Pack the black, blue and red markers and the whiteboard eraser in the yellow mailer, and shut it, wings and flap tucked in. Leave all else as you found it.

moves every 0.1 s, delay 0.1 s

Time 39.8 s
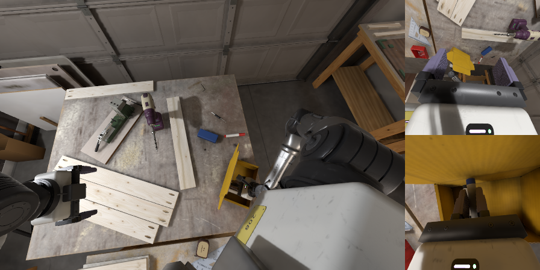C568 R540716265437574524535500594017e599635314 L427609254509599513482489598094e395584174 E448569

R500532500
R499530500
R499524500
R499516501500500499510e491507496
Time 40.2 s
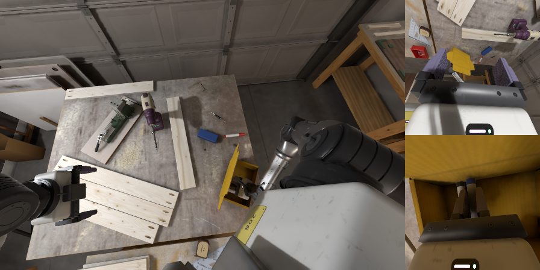C568 R539731265437574524535500594017e595640308 L427609254509599513482489598094e395584174 E448569

R500508500499500499507
R500503501
R501500500500500500500
hold
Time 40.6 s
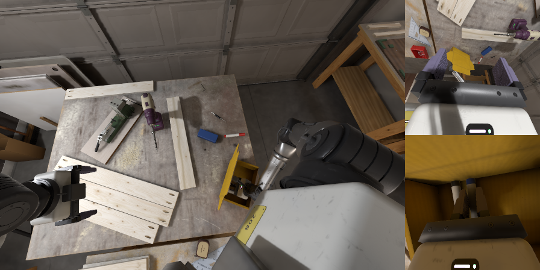C568 R539734265437574523535500594017e593642307 L427609254509599513482489598094e395584174 E448569

hold
hold
hold
R500490500
R500479499
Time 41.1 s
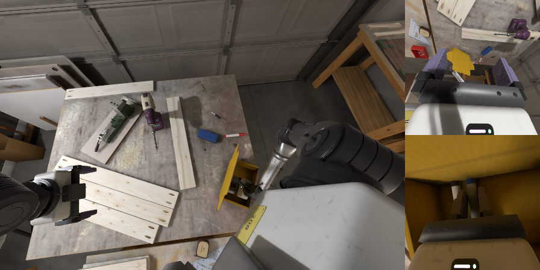C568 R539734265437574524535500594024e593642307 L427609254509599513482489598094e395584174 E448569

R502470500
R504462499
R506458502500498500500
R509460507500496500516
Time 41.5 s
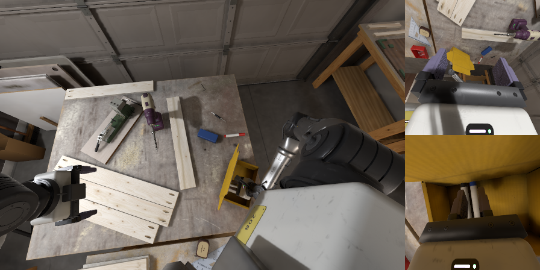C568 R540721265437574523535500594024e597637312 L427609254509599513482489598094e395584174 E448569

R515474523500494501500
R521490538499492502500e512464530
R522499546499492502500e509464528
R520503547499492502500e508467522
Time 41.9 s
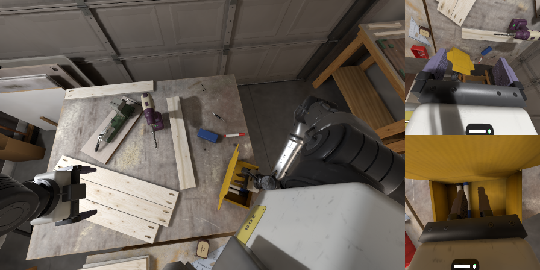C568 R547710274435574517527501596024e604624323 L427609254509599513482489598094e395584174 E448569

R518505547500493502500e507470518
R517504549500493501500
R514503549500493500500
R511503550500493500500
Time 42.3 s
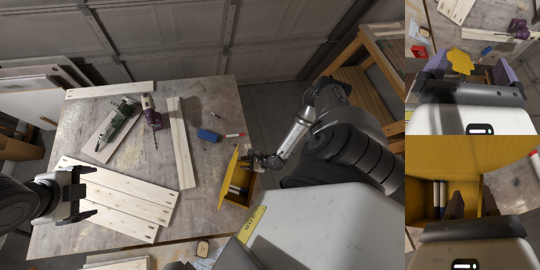C568 R554711292432572510517502598040e607610331 L427609254509599513482489598094e395584174 E448569

R508503551500493500500
R505502551501493500500
R502502551501493499500
R499503551501493499500
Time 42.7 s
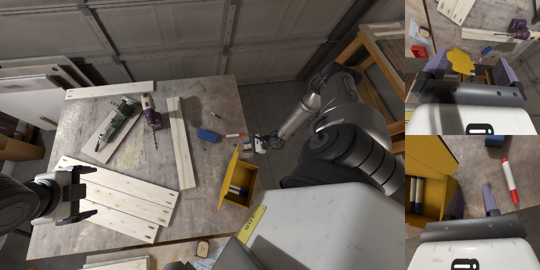C568 R559713315431572503506502600040e608602336 L427609254509599513482489598094e395584174 E448569

R495506548501493499500
R492509542501492498500
R490512528501493498500
R490512514500495499500
